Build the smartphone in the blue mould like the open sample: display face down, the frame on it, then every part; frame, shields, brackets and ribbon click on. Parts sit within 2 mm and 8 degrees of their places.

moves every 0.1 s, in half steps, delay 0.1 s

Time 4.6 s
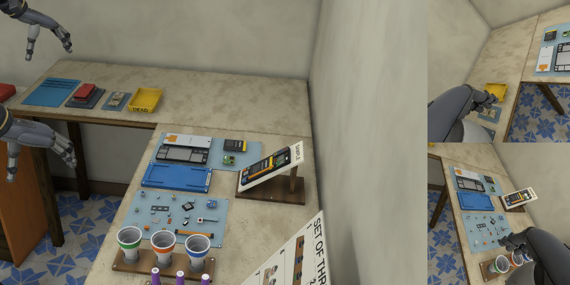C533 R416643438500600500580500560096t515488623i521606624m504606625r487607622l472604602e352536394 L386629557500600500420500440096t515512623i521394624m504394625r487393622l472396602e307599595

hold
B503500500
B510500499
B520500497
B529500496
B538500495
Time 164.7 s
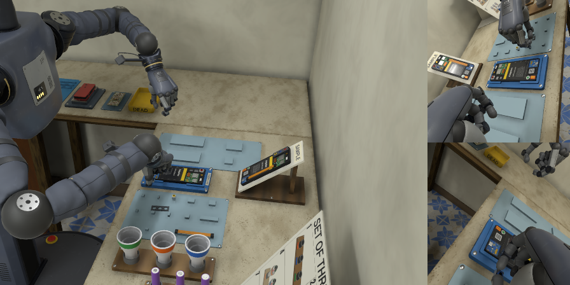C533 R468699505494600508514493599002t518534606i519557608m506544565r490542557l478541552e419654417 L464682566500600500443500582023t516480607i517427608m506457574r490460566l478461559e419637660

R589498562517502511500e564514573
R589502562517502511500e558518581
R584508558514502508500e553516585
R576516552511502506500e546512584
R553522536506502502500e529508561
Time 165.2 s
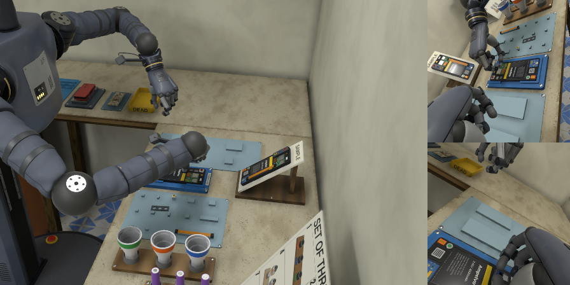C533 R491700521484596521517481597001t518534606i519557608m506544565r490542557l478541552e435658439 L464682566500600500443500582023t516480607i517427608m506457574r490460566l478461559e419637660

R526526518503502500500
R509518505
hold
R500500500
hold
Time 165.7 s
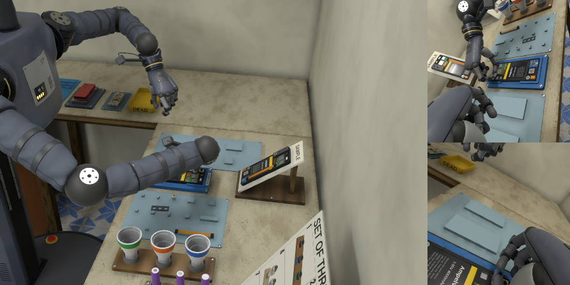C533 R494704524484596523517480596001t518534606i519557608m506544565r490542557l478541552e437659444 L464682566500600500443500582023t516480607i517427608m506457574r490460566l478461559e419637660

hold
R500506500499498502500
R500512500499496504500
R499512502500496503500
R500508500
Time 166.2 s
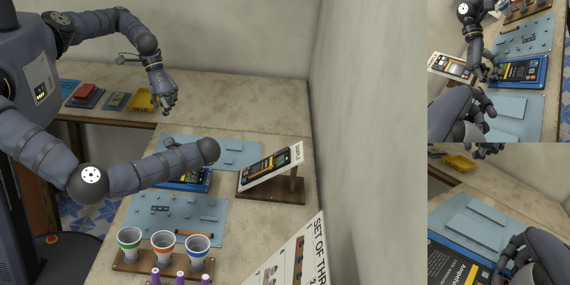C533 R494706524482596522516481597001t518534606i519557608m506544565r490542557l478541552e437660446 L464682566500600500443500582023t516480607i517427608m506457574r490460566l478461559e419637660

R501506498
hold
R501502498
hold
R502500497
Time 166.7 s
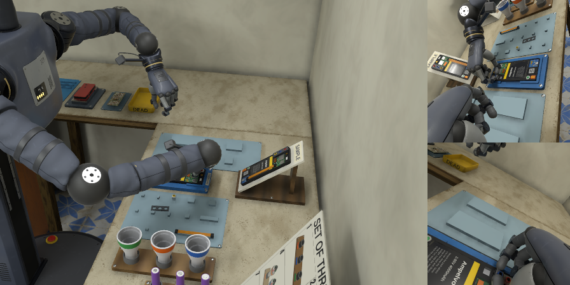C533 R495707524482596522515481597002t518534606i519557608m506544565r490542557l478541552e437660446 L464682566500600500443500582023t516480607i517427608m506457574r490460566l478461559e419637660

R501500496497500498500
R500500500487500490500
R498500503478500483500
R496502505473500479500
R496504505473500479500
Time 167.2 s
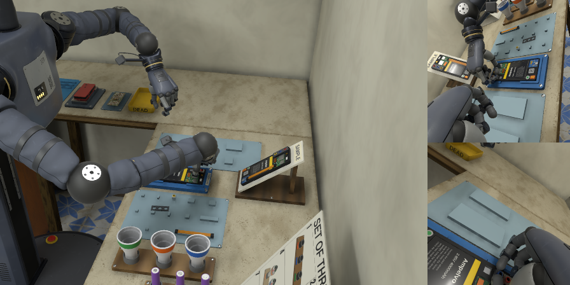C533 R495707524493599508514493599001t518534606i519557608m506544565r490542557l478541552e438657444 L464682566500600500443500582023t516480607i517427608m506457574r490460566l478461559e419637660

R498502503483500486500
R499502502t500503499i500498499
Rt500501500i500499500
Rt500499500i500501500
Rt500498500i500502500
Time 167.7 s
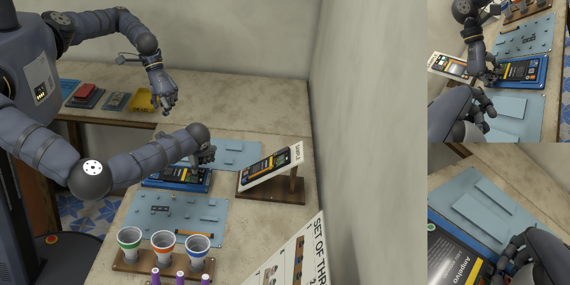C533 R495708524499600501514500599002t518534606i519557608m506544565r490542557l478541552e439655444 L464682566500600500443500582023t516480607i517427608m506457574r490460566l478461559e419637660

Rt500498500
Rt500499500i500503500m500499504r500500502l501498502
Rm500500506l501498503
Rm500500506r500499506l500499506
Ri499500500m500500505r500500504l500499504
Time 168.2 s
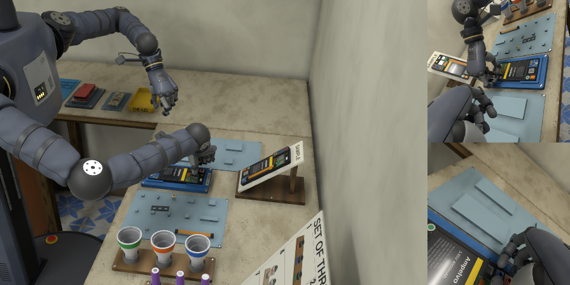C533 R495708524499600501514500599005t518533606i519561608m506544570r490541560l478539555e439655444 L464682566500600500443500582023t516480607i517427608m506457574r490460566l478461559e419637660

Ri499500500m500500504r500501503l500500504
Rm500500502r500500502
R500498500m500500501
R500496500
R498490499r500499501
R497480495
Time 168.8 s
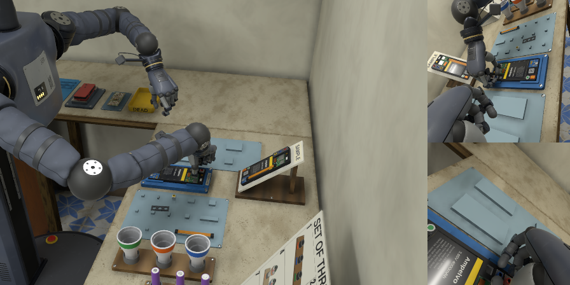C533 R495707524499600501514500599005t518533606i518561608m506543574r490541565l478539559e439655444 L464682566500600500443500582023t516480607i517427608m506457574r490460566l478461559e419637660

R494470485m500500501r500499501
R484468462e488480460
R473474441500498500500e476480440
R462486422
R457496413500498500500
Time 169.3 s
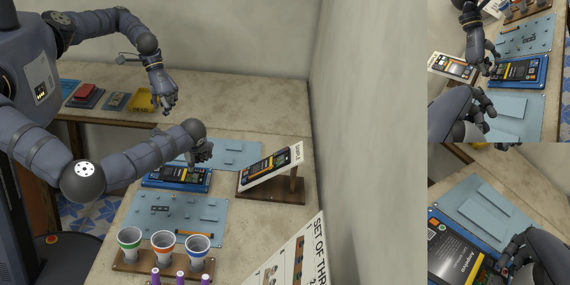C533 R490701514499600501513500599005t518533606i518561608m506543574r490540566l478539559e434651431 L464682566500600500443500582023t516480607i517427608m506457574r490460566l478461559e419637660

R459504412498498499500
R463510420
R474518446500498500500l501500501
R485520470
R496514489
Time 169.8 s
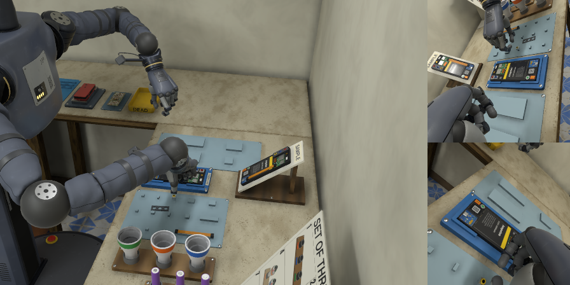C533 R481703495501600500512500599005t518533606i518561608m506543574r490540566l479539560e422652418 L464682566500600500443500582023t516480607i517427608m506457574r490460566l478461559e419637660

R500504497499500502500
hold
hold
R497508500
R494516501500502500500
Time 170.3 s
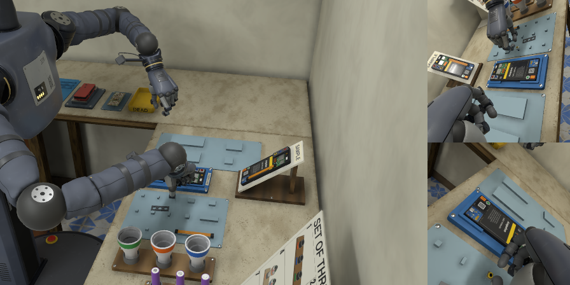C533 R481704494500600500511500599005t518533606i518561608m506543574r490540566l479539560e422652418 L464682566500600500443500582023t516480607i517427608m506457574r490460566l478461559e419637660

R496522502
R497522500
R497518500
R499510502
hold
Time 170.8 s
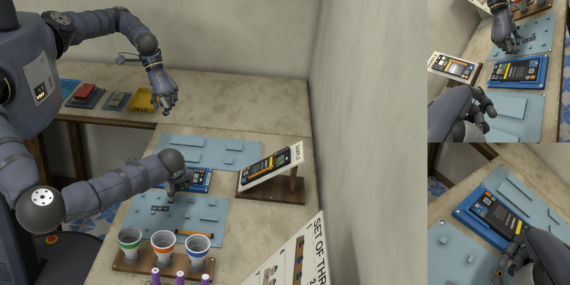C533 R480709494500600500512500599005t518533606i518561608m506543574r490540566l479539560e421655418 L464682566500600500443500582023t516480607i517427608m506457574r490460566l478461559e419637660

R500500500
Rt500504500i501496500
Rt500505500i501495500
hold
Ri500495500
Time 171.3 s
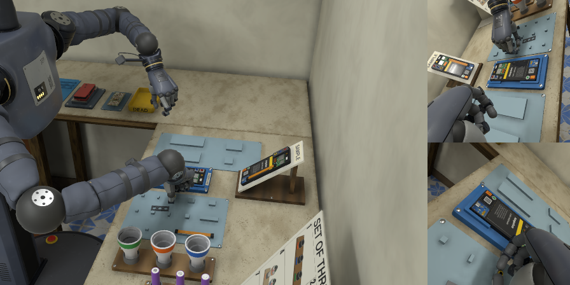C533 R480710494500600500512500599000t518536606i519557608m506543574r490540566l479539560e421655418 L464682566500600500443500582023t516480607i517427608m506457574r490460566l478461559e419637660

Rt500498499i500498499
Rt500501498i500497498m500500497r500500498l500500498
Rr500500497
Rt500504498i500497498m500500497l501500497
Rm500500497r500500497
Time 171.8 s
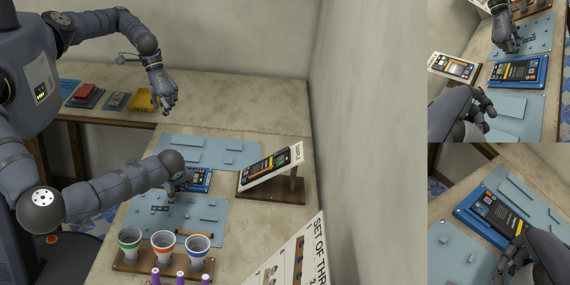C533 R480710494500600500512500599000t518535606i519556608m506543571r490540563l479539558e421655418 L464682566500600500443500582023t516480607i517427608m506457574r490460566l478461559e419637660

Rm500500497r500500497l501500498
Rm500500497l500500498
Rm500500497r500500497l500500498
R500496500
R500490500i501496499m500500497r500501498l500501498
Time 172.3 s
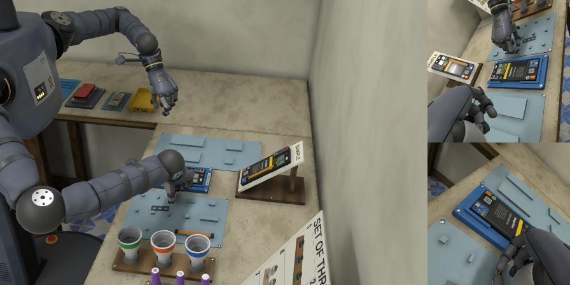C533 R480709494500600500512500599000t518535606i519556608m507543567r490540560l479539554e421655418 L464682566500600500443500582023t516480607i517427608m506457574r490460566l478461559e419637660

R502478504502502501500
R504466511505502504500e512482501
R512462533510500510500m500501499r500501499l500501499
R522464556513500515500
R529476576518500519500
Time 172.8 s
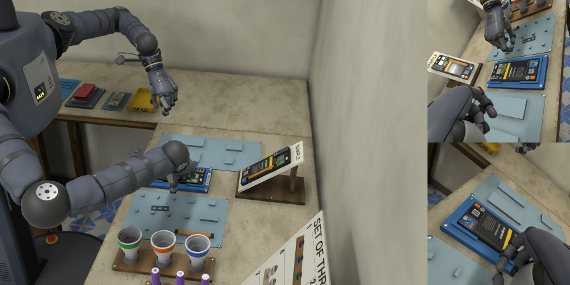C533 R482701501493600506513495599000t517535606i519556608m507544564r490541558l478541553e426652422 L464682566500600500443500582023t516480607i517427608m506457574r490460566l478461559e419637660

R536490587521502519500
R534504590519502518500
R531512583516502515500
R521518557511502509500
R511520531
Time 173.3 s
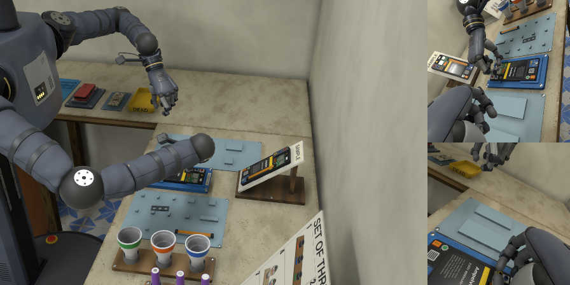C533 R490702523478595522516482597000t517535606i519556608m507544564r490541558l478541552e436658442 L464682566500600500443500582023t516480607i517427608m506457574r490460566l478461559e419637660

R504514511
hold
hold
hold
R501506498503504500500
R500512497507506501500
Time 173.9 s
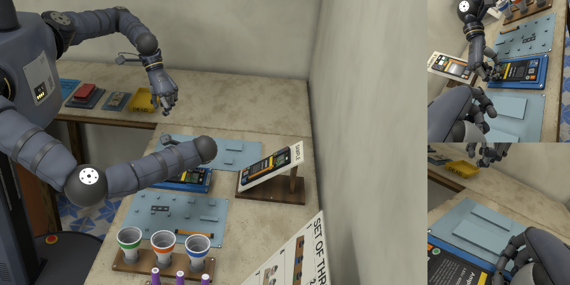C533 R491704525479595523517481597000t517535606i519556608m507544564r490541558l478541552e436660443 L464682566500600500443500582023t516480607i517427608m506457574r490460566l478461559e419637660

R500512497e492506494
R500508500503502500500
R500506500
R500506500
hold
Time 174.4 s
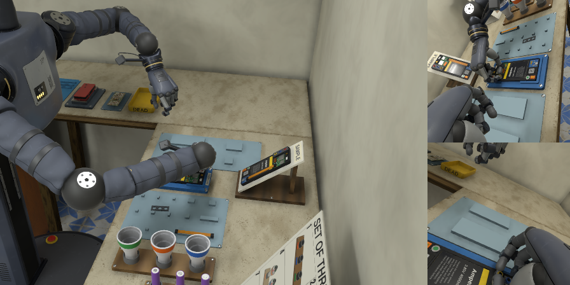C533 R491707525479594526520478595000t517535606i519556608m507544564r490541558l478541552e435661443 L464682566500600500443500582023t516480607i517427608m506457574r490460566l478461559e419637660

R501500498
R502500497
R502500497497500498500
R500500500487500490500t501504499i500496497r500501499
R499500502478500483500
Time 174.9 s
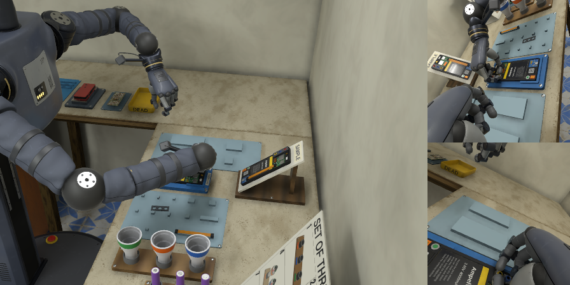C533 R491707524481595524519479596000t518535606i519556608m507544564r490541558l478541552e435660442 L464682566500600500443500582023t516480607i517427608m506457574r490460566l478461559e419637660

R498502503473500479500
R496502505473500479500
R496502502483500486500
R497502500t501503499i501497499
Rt500501500i500499500
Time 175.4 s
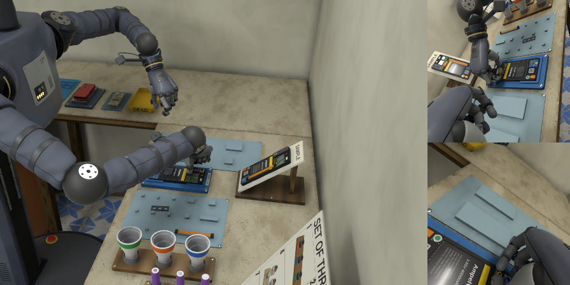C533 R491708524496600505517496598000t518535607i519556608m507544564r490542557l478541552e437655441 L464682566500600500443500582023t516480607i517427608m506457574r490460566l478461559e419637660

Rt500499500i500501500
Rt500497500i500502500
Rt500496500i500503500
Rt500497500
hold
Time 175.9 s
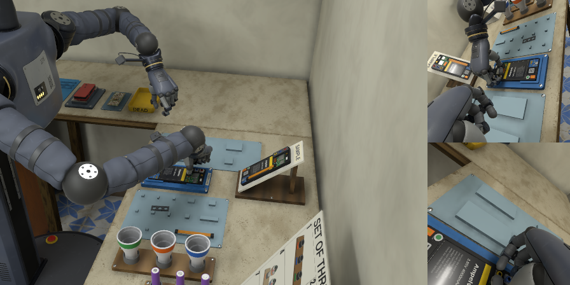C533 R491708524496600505517496598004t518533606i519558608m507544564r490542557l478541552e437655441 L464682566500600500443500582023t516480607i517427608m506457574r490460566l478461559e419637660

R500500500
Rt500498501
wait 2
R500496500
R500490497
R496480492
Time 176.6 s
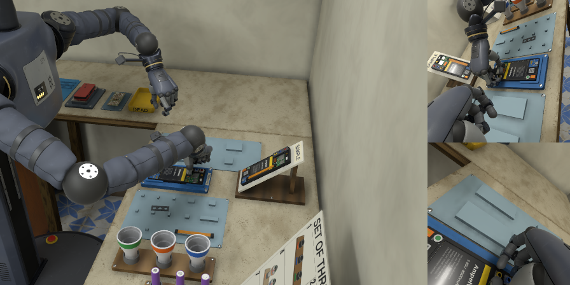C533 R491707524496600505517496598005t518531607i519559608m507544564r490542557l478541552e437655441 L464682566500600500443500582023t516480607i517427608m506457574r490460566l478461559e419637660

R491472483500498500500t499494500i499506499m500500501r500500501l500500501
R481472460497496500500t499493501m500499505r500499504e488480463
R471478437496494499500t499492501i499505500m500499507l501497503e475482445
R460492415497492498500m500499507l501498504e459488429
R453506402497490498500t501489505m500500505r500498504l500499502e447496425
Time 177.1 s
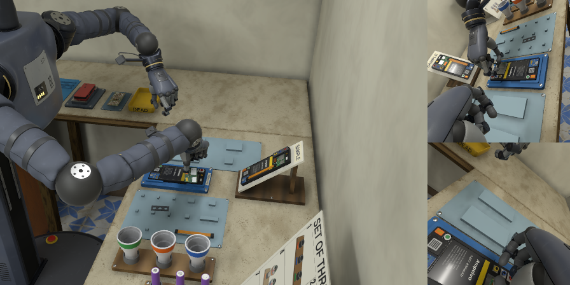C533 R486700515497600503514497599009t516530604i518565608m507543570r490541561l478540555e432651429 L464682567500600500443500582023t516480607i517427608m506457574r490460566l478461559e418637660

R456502404497490498500t501500501l500500502e444490428
R455502409497490498500t501504500r500499503l500500502
R458512414497490498500r500500502l501499502
R464524423498492499500m500500501l500500502
R477530449r500501501
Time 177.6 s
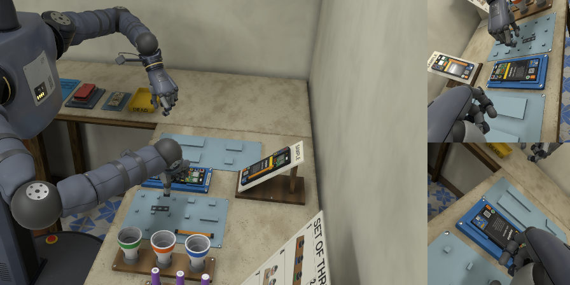C533 R475702490500600500505500600011t518528607i517565608m507543574r490539565l479539558e416650412 L464682566500600500443500582023t516480607i517427608m506457574r490460566l478461559e419637660

R489528476499498502500
R497518495
R498506499l501500501
R500500500
hold
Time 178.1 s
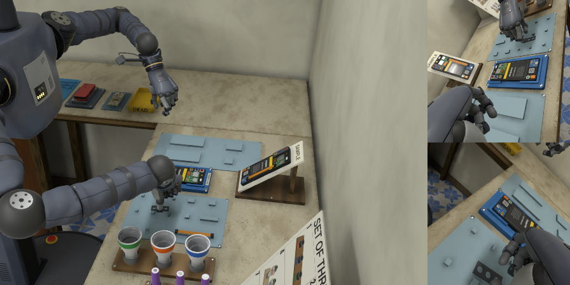C533 R472707484500600500503500600011t518529607i517565608m507543574r490540566l479539560e414651411 L464682566500600500443500582023t516480607i517427608m506457574r490460566l478461559e419637660

R500500500
R497506500
R493514502
R494522501
R497524500
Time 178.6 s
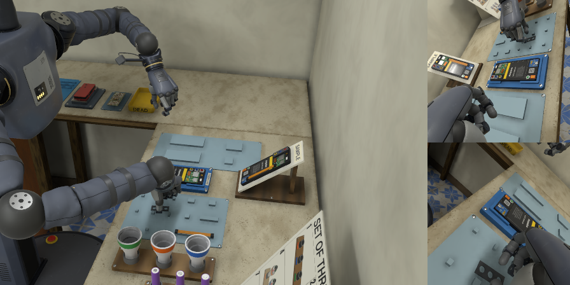C533 R472709485500600500503500600011t518529607i517565608m507543574r490540566l479539560e413652411 L464682566500600500443500582023t516480607i517427608m506457574r490460566l478461559e419637660

R498518499
R500510500
hold
hold
Rt500504500i500496501
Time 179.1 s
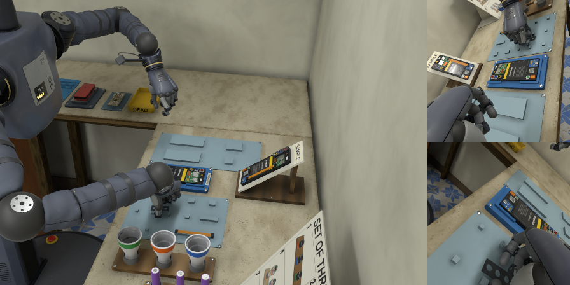C533 R471712485500600500503500600011t518529607i518565607m507543574r490540566l479539560e413653411 L464682566500600500443500582023t516480607i517427608m506457574r490460566l478461559e419637660

Rt500505500
Ri501495500
Rt500503500i501495500
Rt500500499i500498499l500500499
Rt500502497i500496497m500500497r500500498l500500498
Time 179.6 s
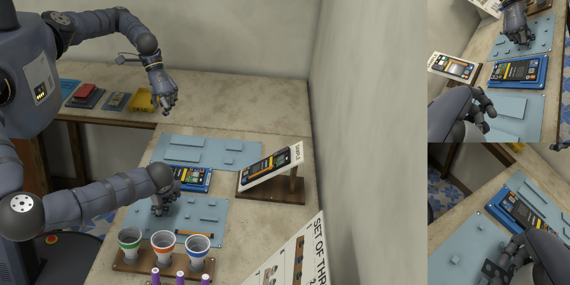C533 R471712485500600500503500600006t518531607i518561609m507543574r490540566l479539560e413653411 L464682566500600500443500582023t516480607i517427608m506457574r490460566l478461559e419637660

Rt501504497i501495497r500500497l500500497
Rm500500497l501500497
Rt500505498i501494498m500500497r500500497
Rm500500497r500500497l501501498
Rm500500497l500500498
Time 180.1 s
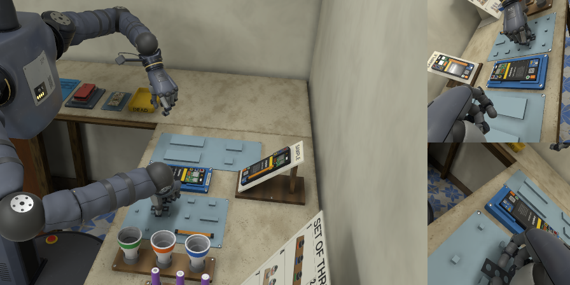C533 R471712485500600500503500600006t518531607i518561608m507543569r491540561l480539556e413653411 L464682566500600500443500582023t516480607i517427608m506457574r490460566l478461559e419637660

Rm500500497r500500497l500500498 L502500497
L507502485498502499500
Rm500500497r499501497l500501498 L517506468495506496500t501495500i500504500
L533510439489510494500i500505500
L547514415485516490500i500505500
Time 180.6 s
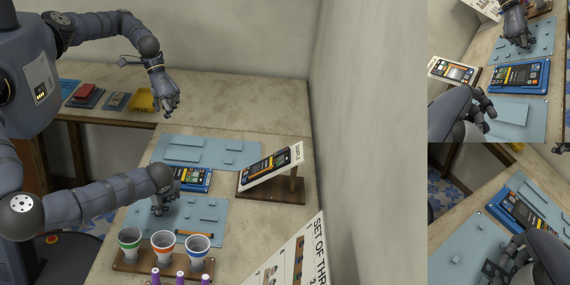C533 R471712485500600500503500600006t518531607i518561608m507543565r490541558l479540553e413653411 L468683559503600496447505585018t517476607i517430608m506457574r490460566l478461559e425641655

Rm500501498r500501499l500501499 L554518402480520490500t500498500i500504500
L556518396477524487500
L556518396474524487500t500498500
Rm500501499r500501499l500501499 L557518398473524489500t500501499i500502499
L557522398475524490500t501498498i501504498m500500498r500500498l501500499
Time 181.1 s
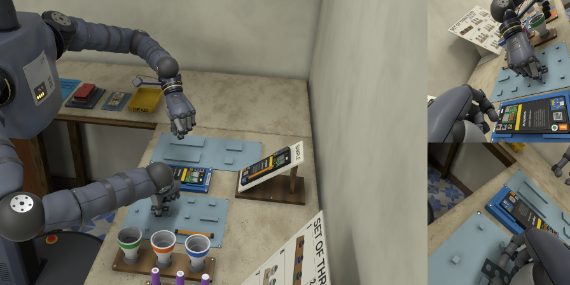C533 R471712485500600500503500600007t518531607i518561608m507545563r490542557l478541552e413653411 L483687530509596474468527591014t517473607i517434608m506457574r490460566l478461559e440655637

L557528398476520491500t500500499i500501500m500500501r501500500l501500500
L554540405482514494500t500498499i500502499m500500499r500500499l500500499e537536414
L546550419490508497500t500500501i499498501m500500501r500500501l500500501
L530548449
L513540477498500499500t500500501
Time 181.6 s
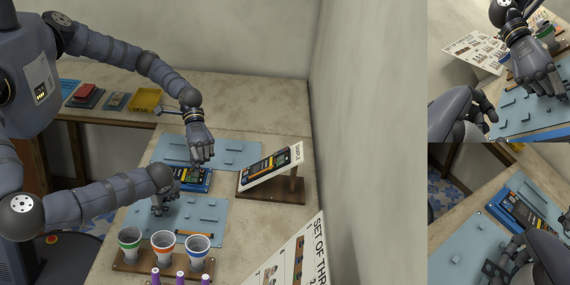C533 R471712485500600500503500600007t518531607i518561608m507545563r490542556l478542551e413653411 L496698507508592461480540589012t517472606i517434608m506457574r490460566l479461560e449664616

L504524495
L502508501
hold
hold
L500506500
L500510500
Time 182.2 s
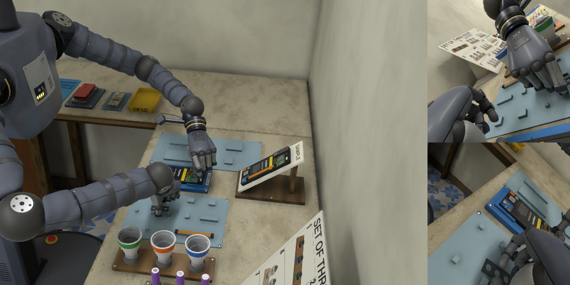C533 R471712485500600500503500600007t518531607i518561608m507545563r490542556l478542551e413653411 L496701507509591460480541589012t517472606i517434608m506457574r490460566l479461560e448666615

L500510500
L500508500
L500506500
L500506500
L500504497
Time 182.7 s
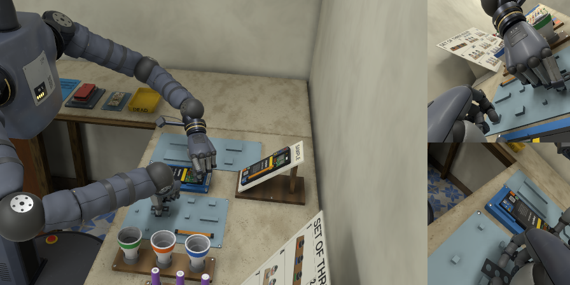C533 R471712485500600500503500600007t518531607i518561608m507545563r490542556l478542551e413653411 L496704507509591460480541589012t517472606i517434608m506457574r490460566l479461560e448667615

hold
L498502496
hold
L498502496
hold
